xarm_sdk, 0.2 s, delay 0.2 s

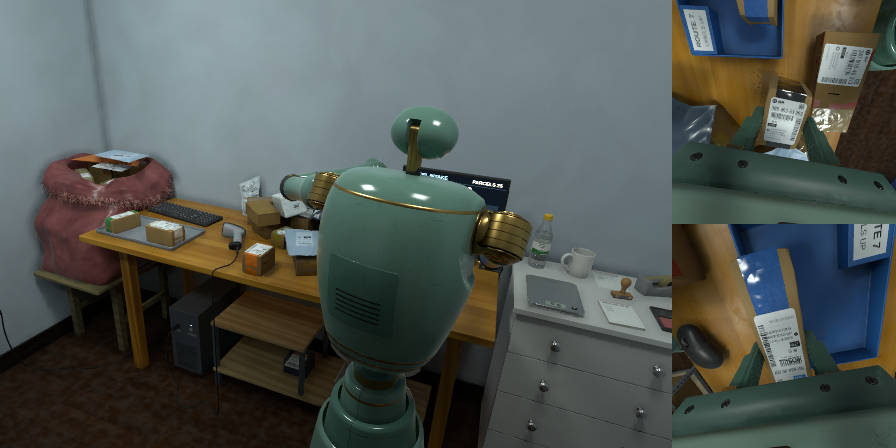R 483 67 109, 0 0 -100, 98 21 0, 52. L 393 267 210, 1 2 -100, -100 -2 -1, 52. Base. Camera -898 -396 786, 79 49 -37, 55 -84 6
right.set_servo_cartesian([483.0, 66.7, 108.9, 179.8, 0.0, 102.3])
right.set_gripper_position(404)
left.set_servo_cartesian([393.1, 267.5, 210.1, -179.5, 1.0, -88.8])
left.set_gripper_position(403)
base.move(0.0, 0.0, 0.0)

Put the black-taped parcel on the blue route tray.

right.set_servo_cartesian([483.8, 68.8, 106.7, 179.6, -0.2, 102.2])
right.set_gripper_position(287)
left.set_servo_cartesian([392.8, 267.0, 210.5, -179.5, 1.0, -88.8])
left.set_gripper_position(282)
base.move(0.0, -0.1, 0.0)
